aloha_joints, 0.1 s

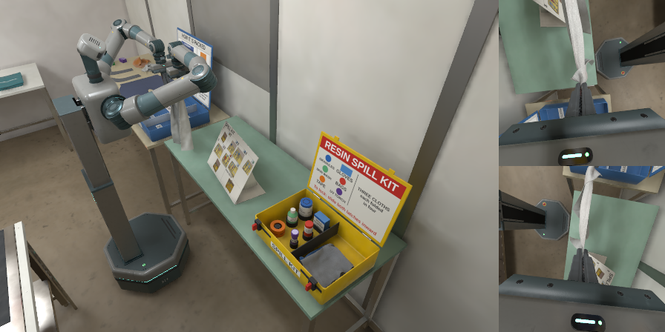R joints 114 33 -87 121 -64 90 0, 453 -95 1302, 0 7 -100, 100 -2 0, 2. L joints 123 42 -107 127 -66 70 -11, 455 129 1246, 0 -18 -98, -100 1 0, 3. Torso joints 854. Base. Camera -177 -1665 2094, 43 65 -63, 81 -58 -4
[2.140, 0.725, -1.866, 2.219, -1.145, 1.222, -0.196, 0.02, 1.992, 0.582, -1.511, 2.109, -1.118, 1.563, -0.001, 0.02, 0.854, 0.000, 0.000, 0.000]

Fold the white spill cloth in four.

[2.043, 0.794, -1.852, 2.220, -1.201, 1.086, -0.231, 0.05, 2.016, 0.546, -1.508, 2.019, -1.099, 1.616, -0.038, 0.00, 0.854, 0.000, 0.000, 0.000]
